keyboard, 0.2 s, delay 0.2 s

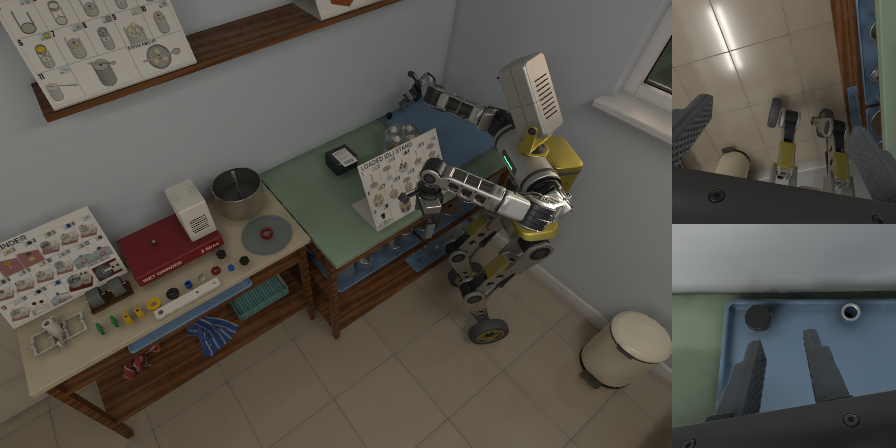R 321 1236 1880, -44 81 39, 67 0 74, 32. L 249 989 843, 0 100 0, -12 0 99, 110. Base. Camera 2154, -2 76 64, 100 3 0

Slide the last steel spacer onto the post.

R> d7 f22 w24 e2
